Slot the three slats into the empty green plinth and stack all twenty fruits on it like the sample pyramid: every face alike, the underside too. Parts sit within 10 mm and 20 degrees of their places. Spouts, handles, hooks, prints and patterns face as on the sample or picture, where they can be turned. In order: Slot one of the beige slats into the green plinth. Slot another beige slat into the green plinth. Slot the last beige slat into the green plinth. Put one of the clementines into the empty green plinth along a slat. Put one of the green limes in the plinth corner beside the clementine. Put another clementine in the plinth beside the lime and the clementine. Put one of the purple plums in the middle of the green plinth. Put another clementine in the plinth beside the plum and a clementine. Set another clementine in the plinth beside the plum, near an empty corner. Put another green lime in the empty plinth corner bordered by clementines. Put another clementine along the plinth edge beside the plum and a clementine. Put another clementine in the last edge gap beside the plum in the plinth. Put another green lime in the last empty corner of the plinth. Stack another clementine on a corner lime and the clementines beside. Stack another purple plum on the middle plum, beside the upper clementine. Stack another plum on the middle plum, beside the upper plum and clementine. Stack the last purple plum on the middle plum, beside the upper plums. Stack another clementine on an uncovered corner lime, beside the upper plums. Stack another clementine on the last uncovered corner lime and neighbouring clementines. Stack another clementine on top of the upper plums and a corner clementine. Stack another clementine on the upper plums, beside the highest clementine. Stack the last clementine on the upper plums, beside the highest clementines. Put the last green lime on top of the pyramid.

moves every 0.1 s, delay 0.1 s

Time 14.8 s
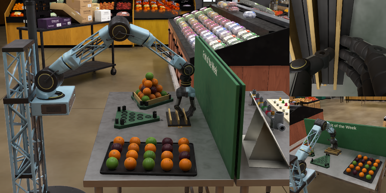C516 R557699838500600500600500501005t500483676i530511679m500511679r470511679e463567816

R499496500t500515494i500495497m500495497r500495497
R500490500t500515494i500494497m500494497r500494497
R500481500i500493497
R499472499m500493497r500493497
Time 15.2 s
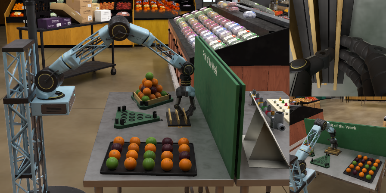C516 R557696838500600500600500501003t500485675i530511678m500511678r470511678e461565816

R493466498500501500500
R486464496501503500500
R475472493501508500500
R466482489501514500500
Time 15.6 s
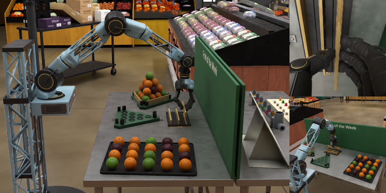C516 R554683837500600500600500498003t500485675i530511678m500511678r470511678e453555815

R461492489501518500500e471471496
R461497489501519499500e472474497
R461500489501519499500
R462500489501519499500
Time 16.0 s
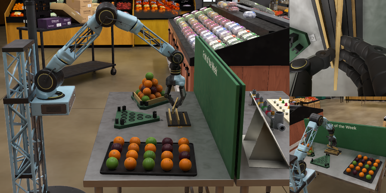C516 R540680834502600501597498477003t500485675i530511678m500511678r470511678e444546814

R462499489500519500500
R462499489500519500500
R461500489500519499500
R461500489501520499500
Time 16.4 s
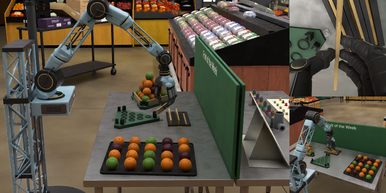C516 R525680830504600501588497452003t500485675i530511678m500511678r470511678e433537816

R462500489500520499500
R463499490500519499500
R462499490500519499500
R462499489500519499500
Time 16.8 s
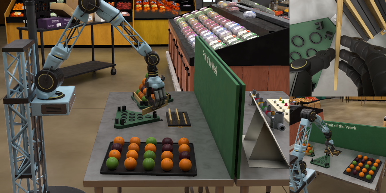C516 R508680825507600500569495428003t500485675i530511678m500511678r470511678e419528819

R463501489500517500500
R465503490500513500500
R471505492500508500500
R478506493
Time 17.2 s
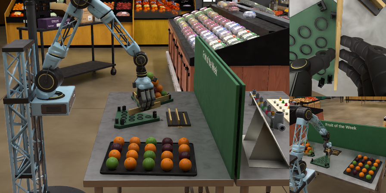C516 R493681821508600498552495414003t500485675i530511678m500511678r470511678e410524821

R487507497499501501500
R494506498
R499504500
hold
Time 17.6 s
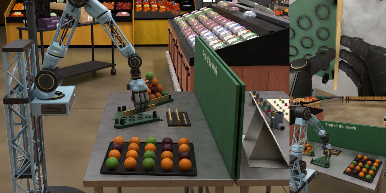C516 R488683820507600497550494414003t500485675i530511678m500511678r470511678e410524821

hold
hold
R499503501
R499506501
R499508501501500500500
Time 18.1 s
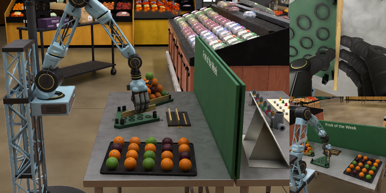C516 R488684820507600497550494414003t500485675i530511678m500511678r470511678e410524821

R500508500
R500506499
R500504500
R499502500
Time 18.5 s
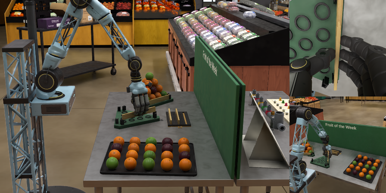C516 R488687820507600498550495414003t500485675i530511678m500511678r470511678e413525821

R498502500
R497502499
R497502498
R498503498499500501500
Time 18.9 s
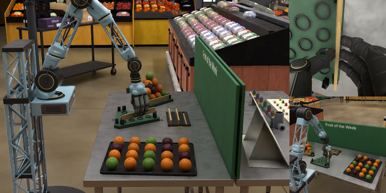C516 R487688820507600498550495414003t500485675i530511678m500511678r470511678e413525821

R500504499498500502500
R500505500
R500504499499500502500
R499504500
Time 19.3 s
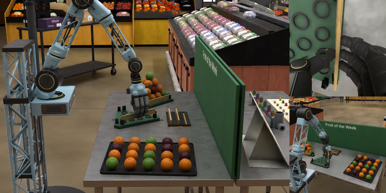C516 R487689820505600497550494414003t500485675i530511678m500511678r470511678e416526822

R499504501499500502500
R499503501
R500502500
hold
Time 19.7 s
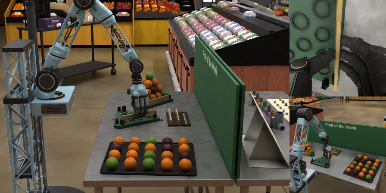C516 R487690820503600496550495414003t500485675i530511678m500511678r470511678e417527823

hold
hold
R500505500
R500510500
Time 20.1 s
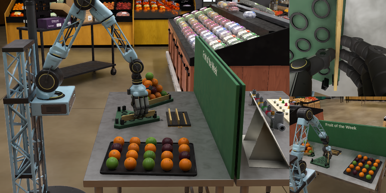C516 R487691820503600496550495414003t500485675i530511678m500511678r470511678e417527823

R500512500e510505497
R500509500500500500500e508504497
R500505500
R500504500
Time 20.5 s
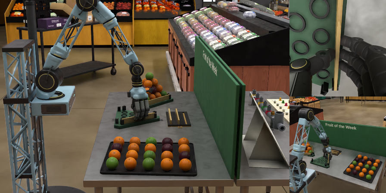C516 R487695820503600496550495414003t500485675i530511678m500511678r470511678e421529822

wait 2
Rt500509496i500494498m500495498r500495498
R500500500t500503499i500498499m500498499r500498499
Rt500499500i500501500m500501500r500501500
R500500500
Rt500499500i500501500m500501500r500501500
R500498500t500499500i500501500m500501500r500501500
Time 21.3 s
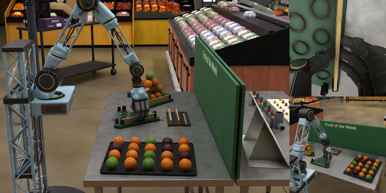C516 R487695820503600496550495414006t500483675i530513678m500512678r470512678e421529822

R500495500t500497500i500503500m500503500r500503500
R501490500t500492500i500508500m500508500r500508500
R504482502t500491500i500510500m500510500r500510500
R510477504500499500500t500494500
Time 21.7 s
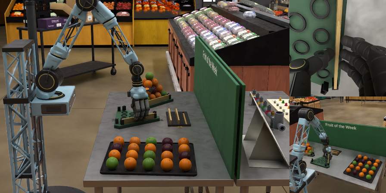C516 R487693820503600496551495414012t500480675i530515678m500515678r470515678e420528822

R520479507500494500500
R530486509500489501500
R535492511501484501500
R534496511501481501500
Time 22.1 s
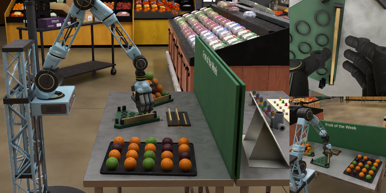C516 R495685822503600496557495418025t500475676i530523678m500523678r470523678e418527822

R532498510501480500500
R532500511501480500500
R532500511501480500500
R532500510500480501500
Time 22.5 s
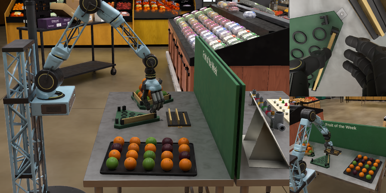C516 R510684827503600498579497439026t500475676i530523678m500523678r470523678e428533819

R532500511500480501500
R533501511500480501500e522517490
R532501510501481500500e522517489
R532500509501481500500
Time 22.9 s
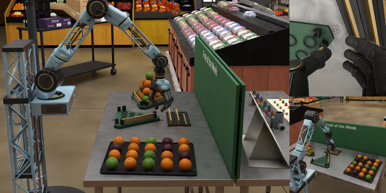C516 R523685831501600499593499463026t500475676i530523678m500523678r470523678e437540815

R532500511501480500500
R533501511500480501500
R533503511500483501500
R532506511500486500500
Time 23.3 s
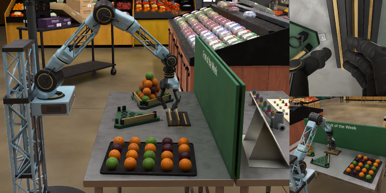C516 R536685835500600500599500490026t500475675i530523678m500523678r470523678e446548814

R526511509500491500500
R517514506
R508513503500499499500
R502509501
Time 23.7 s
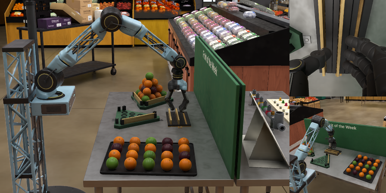C516 R545689838499600500600501500026t500475675i530523678m500523678r470523678e453554814

R500504500
hold
hold
hold
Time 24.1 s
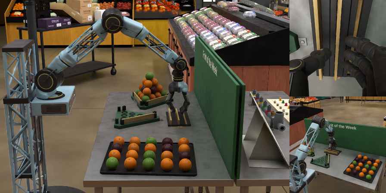C516 R546691838500600500600500501026t500475675i530523678m500523678r470523678e454556814

R500508500t500501500i500498500m500498500r500499500
R500516500t500504500i500495500m500495500r500495500
R500519500
R500514500t500504500i500495500m500495500r500495500
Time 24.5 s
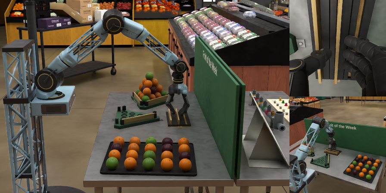C516 R546696838500600500600500501020t500477675i530520678m500520678r470520678e456558815

R500508500t500504500i500495500m500495500r500495500
R500505499t500504500i500495500m500495500r500495500
Rt500504500i500495500m500495500r500495500
Rt500504500i500495500m500495500r500495500
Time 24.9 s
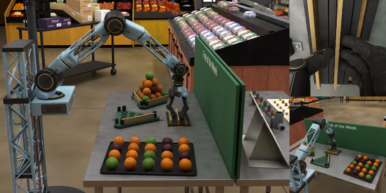C516 R546699838500600500600500501010t500481675i530514678m500514678r470515678e457559815

Rt500504500i500495500m500495500r500495500
Rt500504500i500495500m500495500r500495500
Rt500499500i500499500m500499500r500499500
Rt500505498i500497499m500498499r500498499
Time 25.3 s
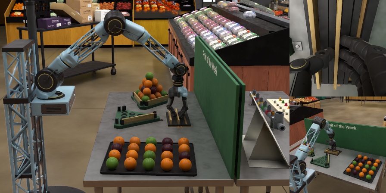C516 R546698838500600500600500501005t500483676i530511679m500511679r470511679e457559815

R499496500t500511495i500495497m500495497r500496497
R499490500t500515494i500493497m500493497r500493497
R500478501i500493497m500493497
R499468501i500492497
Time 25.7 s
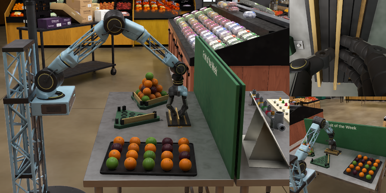C516 R546695838500600500600500501003t500485675i530511678m500511678r470511678e455557815

R491463503500498500500
R481465505500495500500r500493497e477477495
R472475508501489500500
R467485509501484500500
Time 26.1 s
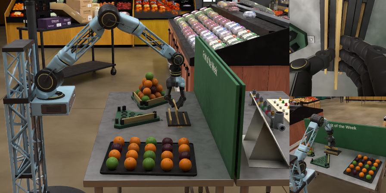C516 R540681840501600500600499508003t500485675i530511678m500511678r470511678e446548813

R465494510501480500500
R465498511501479500500
R465500510502479500500
R465500509502480500500
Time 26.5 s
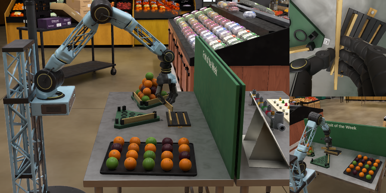C516 R527680844501600502595498533003t500485675i530511678m500511678r470511678e440542812

R465500510502480500500
R465500511501480500500
R466500510501479500500
R465500510502479500500
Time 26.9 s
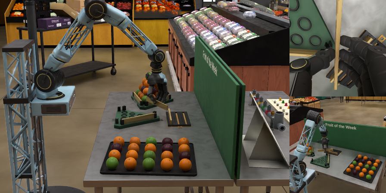C516 R512680849501600504579496561003t500485675i530511678m500511678r470511678e430536809

R465500510502480501500
R465500510502480501500
R465500511502481501500
R465502509501483501500e487494493
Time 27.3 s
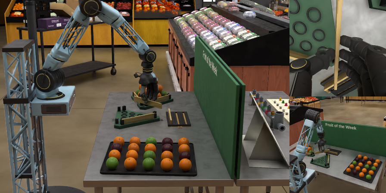C516 R499680853500600507562495579003t500485675i530511678m500511678r470511678e425533808

R470505508501488501500e491495496
R477507507e494497499
R485507505500498501500e499498501
R492507502
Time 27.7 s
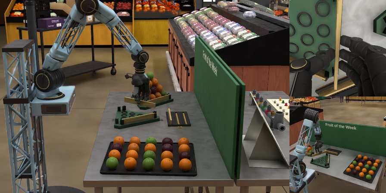C516 R488682857498600508550494587003t500485675i530511678m500511678r470511678e421531807

hold
hold
hold
hold
hold
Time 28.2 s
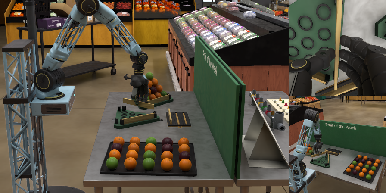C516 R487683857498600508550495587003t500485675i530511678m500511678r470511678e422531807

R500503501
R501506501
R501508501500501500500
R501507500
R500505500
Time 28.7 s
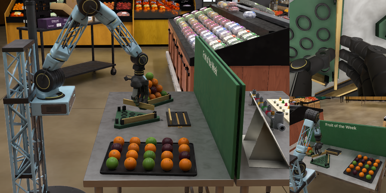C516 R487685857498600508550495586003t500485675i530511678m500511678r470511678e423532807

R500503500
R500502499
R500502498
R502503498
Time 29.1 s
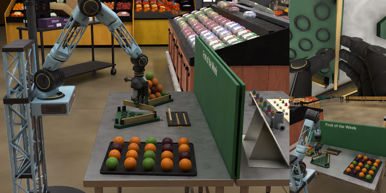C516 R487687857498600508550495586003t500485675i530511678m500511678r470511678e425532807

R504503499
R503503499499500499500
R500503500498500497500
R499503501
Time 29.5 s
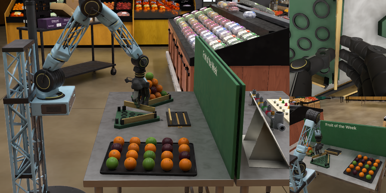C516 R488688857498600507550495586003t500485675i530510678m500511678r470511678e426533807

R500504501499500498500
R500504499
R499503499499500499500
R499502499499500499500
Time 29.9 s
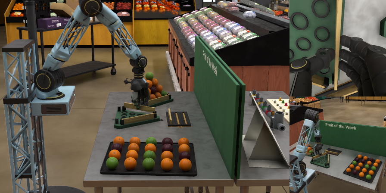C516 R488690857501600506550495586003t500485675i530510678m500511678r470511678e425533809

R499502500
R500501501500500499500
R500501500
hold
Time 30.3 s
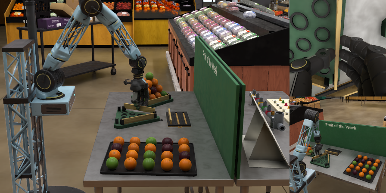C516 R488690857502600505550495586003t500485675i530510678m500511678r470511678e425532811

hold
hold
R500504501
R499509501
R499511500
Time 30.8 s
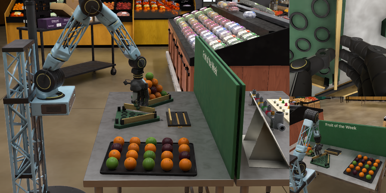C516 R488691857503600505550495586003t500485675i530510678m500511678r470511678e427533811

R500508500
R500505500
R500504500
hold
